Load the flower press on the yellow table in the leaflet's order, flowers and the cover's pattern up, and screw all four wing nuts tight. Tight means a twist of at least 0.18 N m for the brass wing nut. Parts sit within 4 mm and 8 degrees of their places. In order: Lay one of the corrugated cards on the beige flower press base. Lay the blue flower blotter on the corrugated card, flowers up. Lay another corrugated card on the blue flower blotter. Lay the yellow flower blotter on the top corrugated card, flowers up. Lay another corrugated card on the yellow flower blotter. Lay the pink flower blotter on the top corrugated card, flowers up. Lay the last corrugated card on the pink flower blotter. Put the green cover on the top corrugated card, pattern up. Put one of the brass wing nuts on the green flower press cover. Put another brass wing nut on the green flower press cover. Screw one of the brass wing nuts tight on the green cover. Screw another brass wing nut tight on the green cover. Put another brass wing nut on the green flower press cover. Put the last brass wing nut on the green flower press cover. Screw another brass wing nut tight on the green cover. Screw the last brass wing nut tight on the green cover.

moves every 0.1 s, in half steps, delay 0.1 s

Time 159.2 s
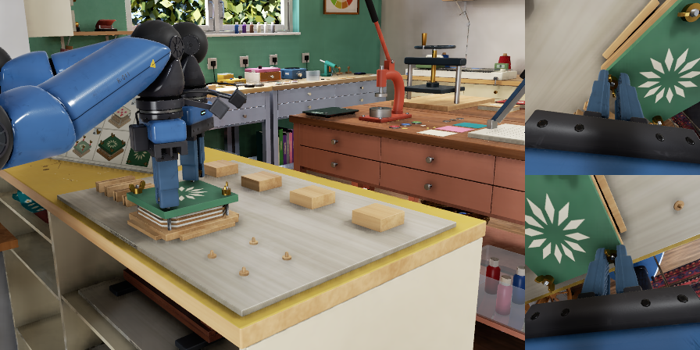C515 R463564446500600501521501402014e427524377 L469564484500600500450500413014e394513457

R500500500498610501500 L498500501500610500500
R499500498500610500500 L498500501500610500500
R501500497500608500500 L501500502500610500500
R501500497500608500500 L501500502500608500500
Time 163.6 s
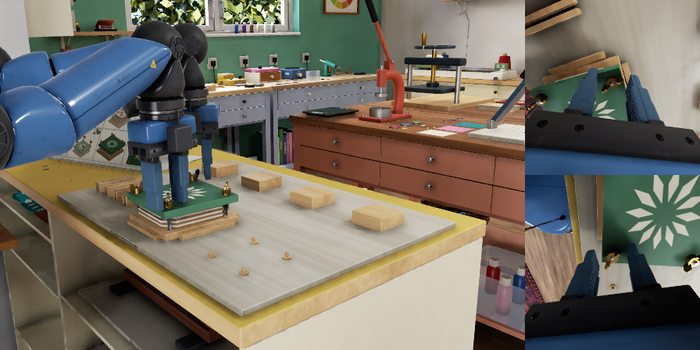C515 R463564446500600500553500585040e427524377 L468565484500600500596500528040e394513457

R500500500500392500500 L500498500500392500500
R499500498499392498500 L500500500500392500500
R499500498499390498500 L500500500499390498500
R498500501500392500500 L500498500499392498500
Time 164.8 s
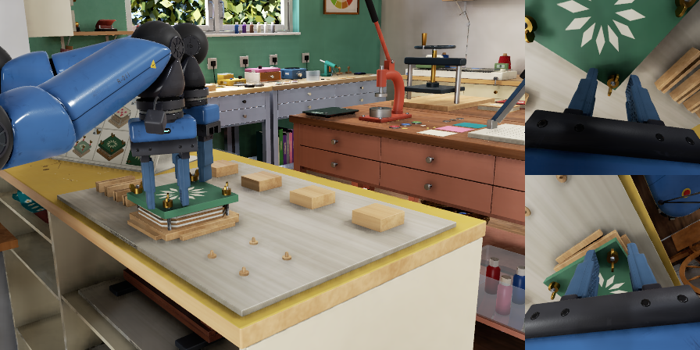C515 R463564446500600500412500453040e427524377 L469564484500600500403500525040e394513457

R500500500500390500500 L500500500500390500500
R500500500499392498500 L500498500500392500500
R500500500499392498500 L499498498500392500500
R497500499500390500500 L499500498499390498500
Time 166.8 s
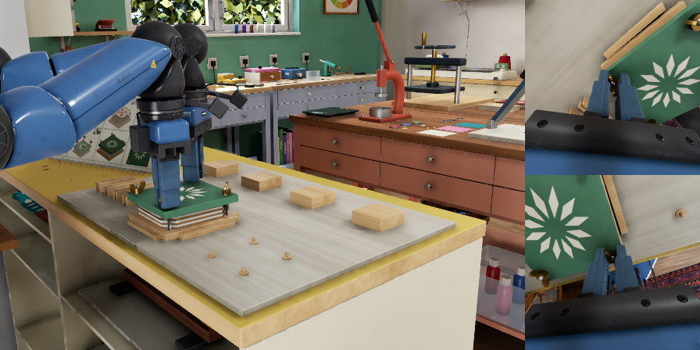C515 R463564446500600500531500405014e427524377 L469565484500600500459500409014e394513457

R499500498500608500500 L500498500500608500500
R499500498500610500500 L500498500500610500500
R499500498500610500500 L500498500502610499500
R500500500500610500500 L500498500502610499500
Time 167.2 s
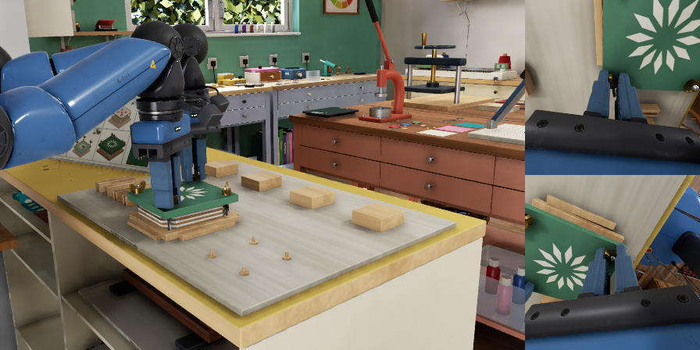C515 R463564446500600500459500409014e427524377 L469565484500600500409500460014e394513457

R500500500500608500500 L498500501500608500500
R500500500500608500500 L498500501500610500500
R499500498500610500500 L498500501500610500500
R499500498501610502500 L498498501500608500500
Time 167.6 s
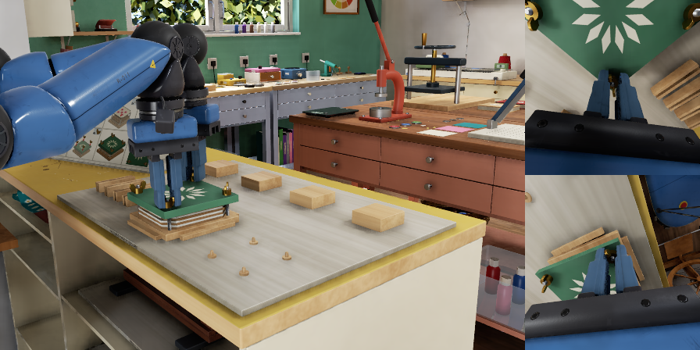C515 R463564446501600500405501469014e427524377 L469565484500600500409500541014e394513457

R500500500501608502500 L500500500500608500500
R500500500500608500500 L500500500500610500500
R500500500500610500500 L500500500502610499500
R500500500500610500500 L500500500502608499500
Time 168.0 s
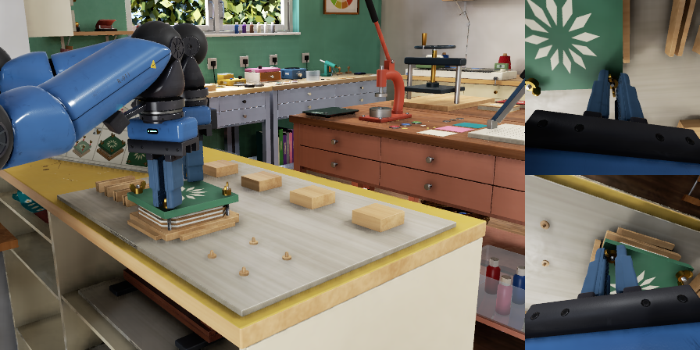C515 R463565446500600500413500549014e427524377 L468565484500600500469501595014e394513457

R500500500500610500500 L500500500500608500500
R500500500500608500500 L500498500500610500500
R500500500500608500500 L500500500500610500500
R500500500502608499500 L500500500502608499500
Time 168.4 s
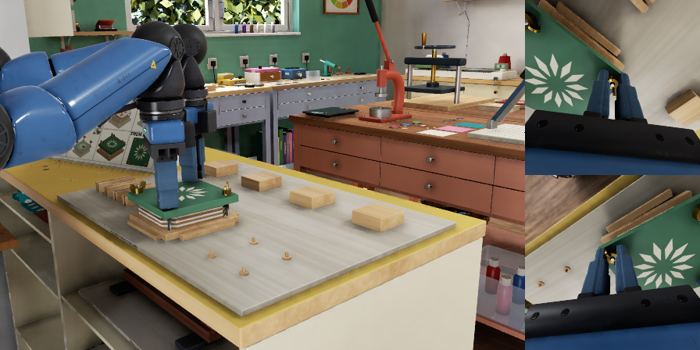C515 R463565446500600500488500599014e427524377 L468565484500600500558500581014e394513457

R500500500502610499500 L500500500502610499500
R500500500500610500500 L500500500501610502500
R500500500500610500500 L499500498501610502500
R500500500500610500500 L499500498500610500500
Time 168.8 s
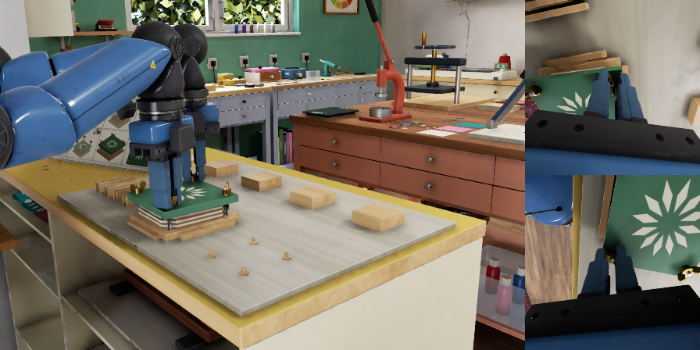C515 R463565446500600500558500582014e427524377 L469565484500600500598500521014e394513457

R499500498502608499500 L499500498500608500500
R500500500502608499500 L499500498500608500500
R500500500501610502500 L499500498500610500500
R500500500501602502500 L499500498500602500500
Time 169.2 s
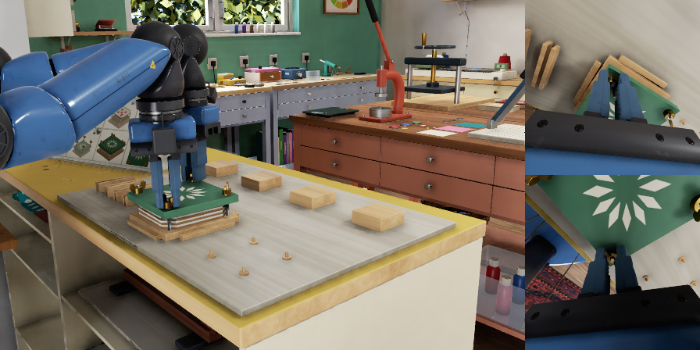C515 R463565446500600500599500512014e427524377 L469565484500600500581500442014e394513457

R500500500500562500500 L499498498500562500500
R500500500499522498500 L497498499500520500500
hold
L499498498500500500500
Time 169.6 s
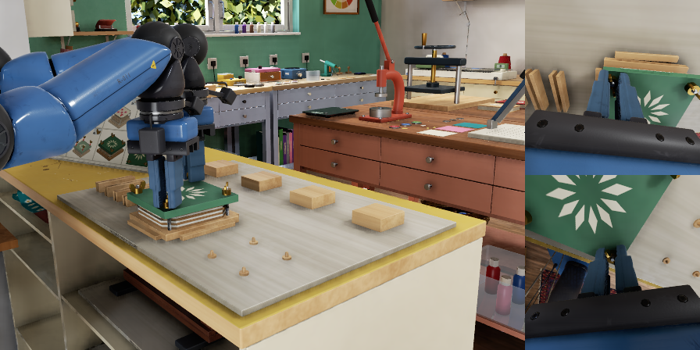C515 R463565446500600500596500473014e427524377 L468565484500600500554500416014e394513457

hold
R499500498500500500526 L500498500500500500526
hold
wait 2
R500498500
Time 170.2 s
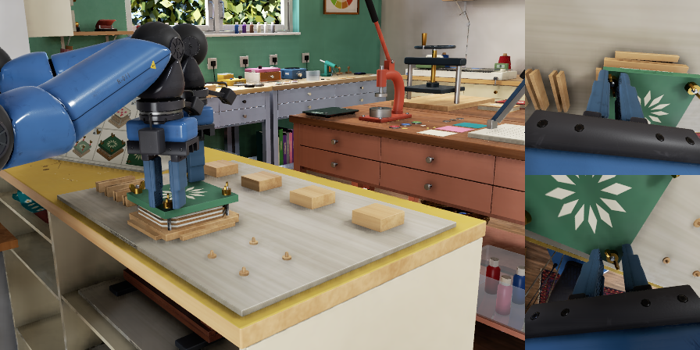C515 R463565446500600500596500473035e427524377 L468565484500600500554500416020e394513457

hold
R500500500502492499500 L500500500500492500500
R500500500500452500500 L499500498500454500500
R500498500500412500500 L499500498500412500500
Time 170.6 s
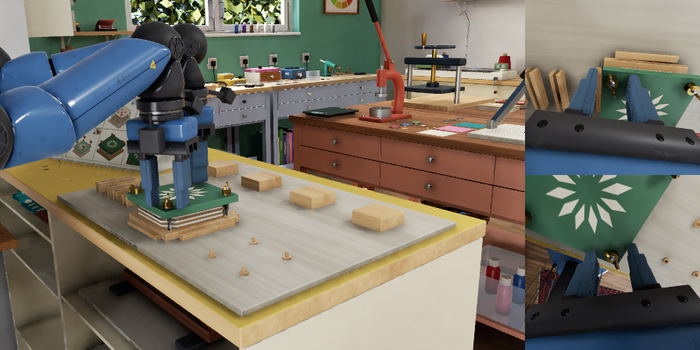C515 R463565446501600500597499476040e427524377 L468565484500600500556500417040e394513457

R500498500500396500500 L500500500500394500500
R499500498500392500500 L500500500500392500500
R500500500500390500500 L500500500500392500500
R500500500500392500500 L500500500500392500500
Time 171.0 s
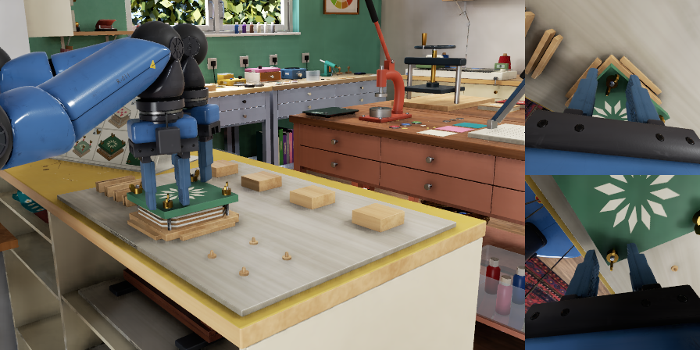C515 R463565446500600500588499548040e427524377 L468565484500600500597500476040e394513457

R498500501500392500500 L500498500500390500500
R498500501500390500500 L500498500500390500500
R500498500499390498500 L500500500500392500500
R500498500499392498500 L499500498500392500500
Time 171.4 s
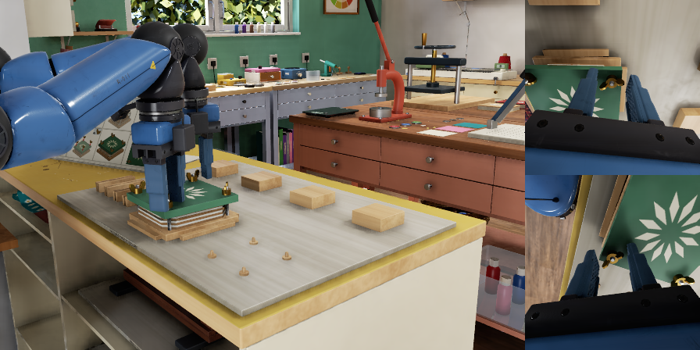C515 R463565446500600501513499599040e427524377 L469565484500600500576500565040e394513457

R499500498498392501500 L499498498499390498500
R499500498498390501500 L500498500499390498500
R500500500500390500500 L500500500498392501500
R500500500500392500500 L500500500498392501500
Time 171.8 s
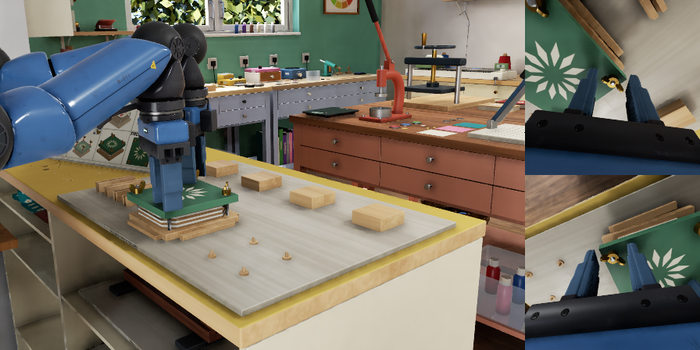C515 R463565446500600500444500583040e427524377 L469565484501600500513500599040e393514457

R500500500500392500500 L500500500500392500500
R500498500500392500500 L500500500500390500500
R500498500499392498500 L500500500500390500500
R500500500499390498500 L500498500500392500500
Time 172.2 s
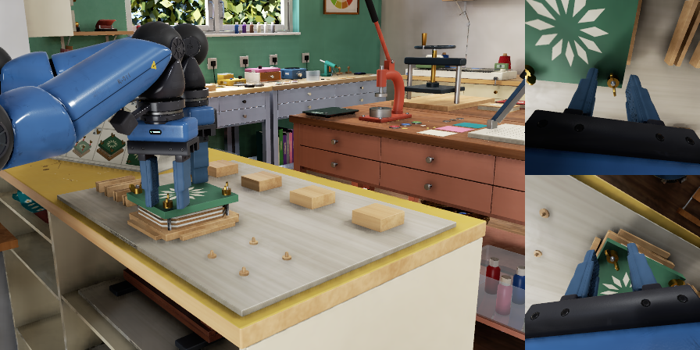C515 R463565446500600500401500514040e427524377 L469565484500600500436500577040e394513457

R500500500500390500500 L500498500500392500500
R500500500500392500500 L500500500500392500500
R500500500500392500500 L500500500500392500500
R499500498500392500500 L500498500499390498500
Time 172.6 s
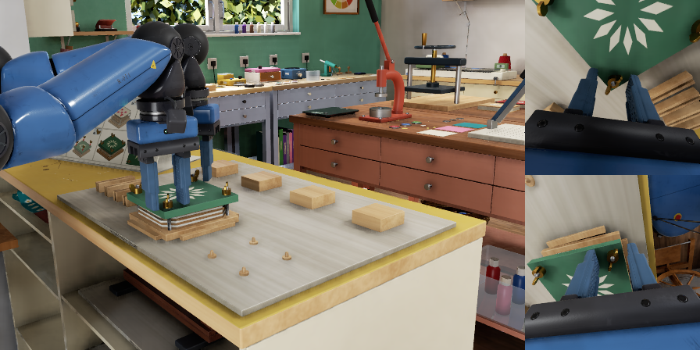C515 R463565446500600500423500436040e427524377 L469565484500600500400500504040e394513457

R499498498500390500500 L497498499499390498500
R500498500500390500500 L497500499500392500500
R498500501500392500500 L500500500500392500500
R500500500499392498482 L500500500500390500482
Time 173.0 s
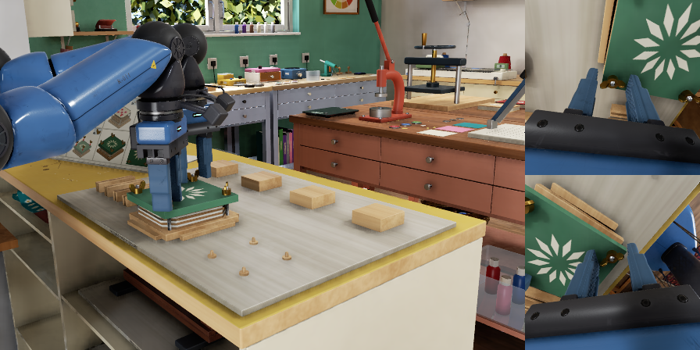C515 R463565446500600500496500400040e427524377 L468565484500600500430500429040e393513457

R500500500499392498500 L500500500500392500500
R500498500500398500500 L500500500500400500500
R500498500500436500500 L500498500500438500500
L500498500500478500500
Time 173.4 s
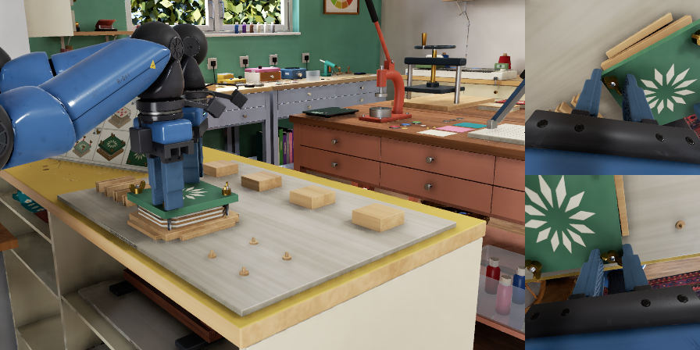C515 R463565446500600500570500429024e427524377 L468565484500600500503500400025e394513457

R499500498500498500500
R500500500500500500489 L500500500500500500489
R500500500
hold
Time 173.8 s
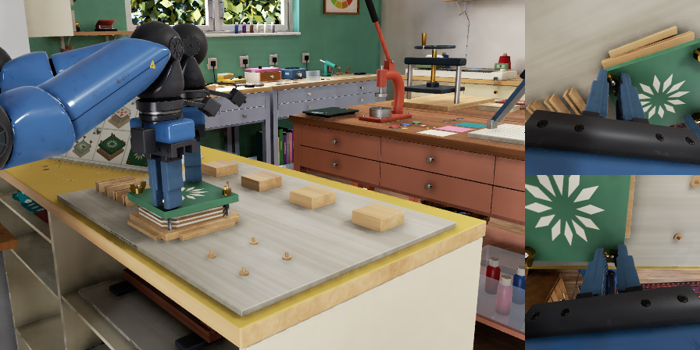C515 R463565446501600500577500436014e427524377 L469565484500600500514500401014e394513457

hold
R500500500500508500500 L500500500500508500500
R500500500500546500500 L500500500500548500500
R500500500500588500500 L500500500500588500500
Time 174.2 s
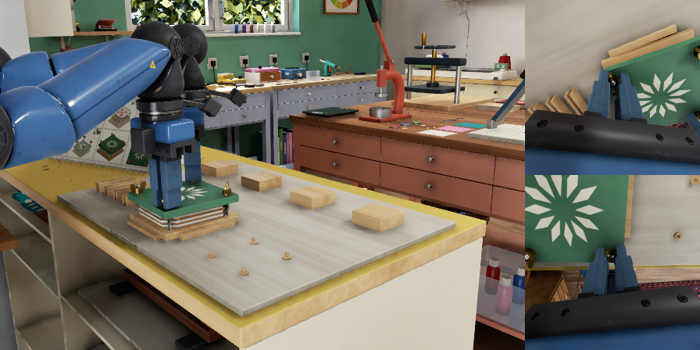C515 R463565446500600500572500430014e427524377 L469565484500600500506500400014e394513457

R500500500500606500500 L499500498500604500500
R500500500502610499500 L499500498500608500500
R500500500502610499500 L499500498500610500500
R500500500501608502500 L499500498500610500500
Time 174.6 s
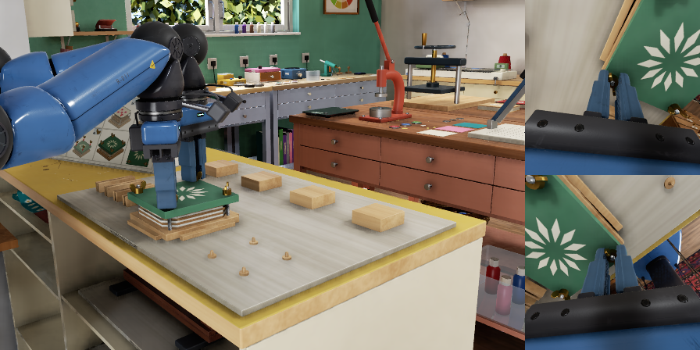C515 R463565446501600500500500400014e427524377 L469565484500600500433500426014e394513457

R501500497501608502500 L499500498500610500500
R501500497500610500500 L499500498500608500500
R499500498500610500500 L499500498500608500500
R499500498500608500500 L500500500500610500500
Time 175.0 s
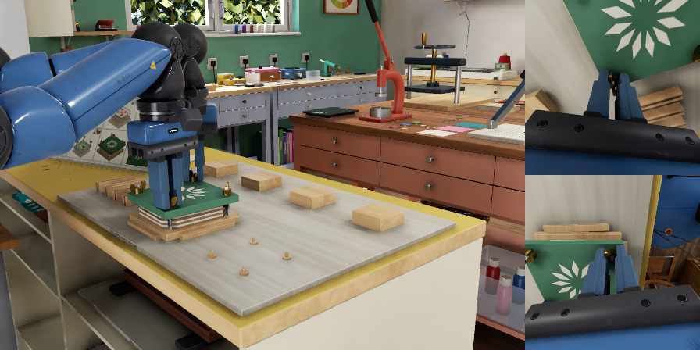C515 R463565446500600501426501433014e427524377 L469565484501600500400501500014e394513457

R499500498500608500500 L500500500501610502500
R499500498500610500500 L500500500501608502500
R499500498499610503500 L500500500500608500500
R499500498499608503500 L498500501500610500500
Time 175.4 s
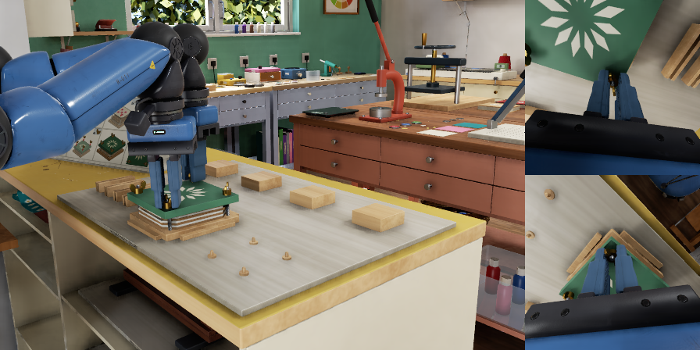C515 R464565446501600501401501510014e427524377 L469565484500600500433500574014e394513457

R499500498500608500500 L498500501500610500500
R497500499500610500500 L498500501500608500500
R497500499500610500500 L498500501502608499500
R497500499501608502500 L498500501502610499500
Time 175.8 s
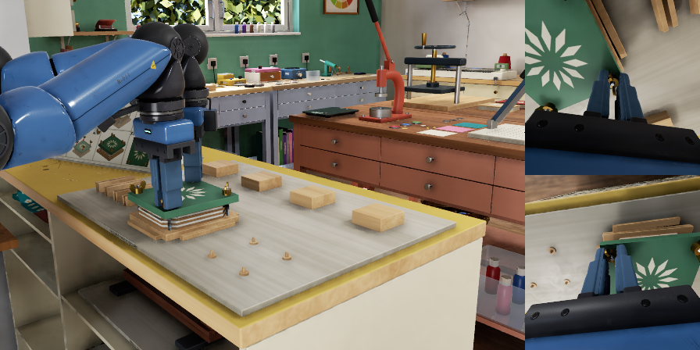C515 R464565446501600500441500581014e427524377 L469565484500600500510500600014e394513457

R497500499501608502500 L498500501500610500500
R497500499500608500500 L498500501500608500500
R497500499500608500500 L498500501502608499500
R497500499501610502500 L498500501502610499500
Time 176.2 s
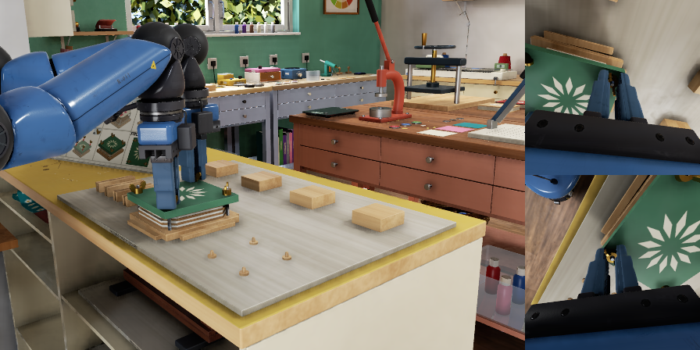C515 R464565446501600500519500598014e427524377 L469565484500600499580500559014e394513457

R497500499501610502500 L498500501502610499500
R498500501500610500500 L498500501500608500500
R498500501500610500500 L499500503500608500500
R498500501500608500500 L499500503502610499500
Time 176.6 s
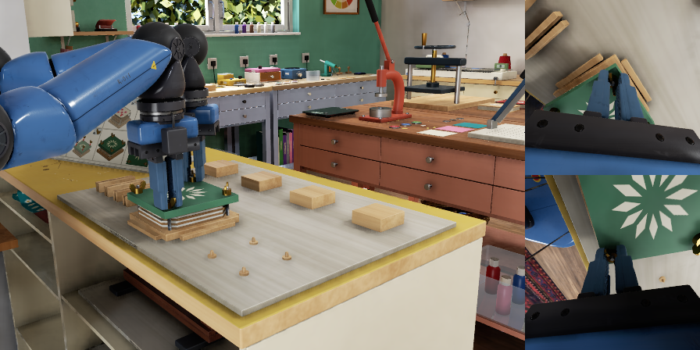C515 R464565446500600500586500551014e427524377 L468565484500600499598500480014e394513457

R498500501502608499500 L501500502502610499500
R498500501502602499500 L500500500502600499500
R498500501500564500500 L500500500500562500500
L500500500500522500500
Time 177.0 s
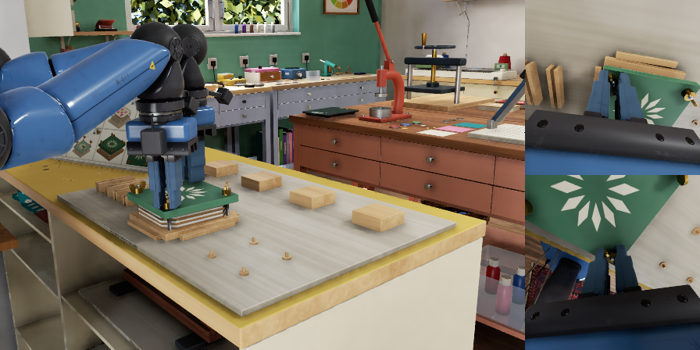C515 R463565446501600500597499477014e427524377 L468565484500600500557500418014e394513457

hold
hold
R500500500500500500526 L500500500500500500526
hold
hold
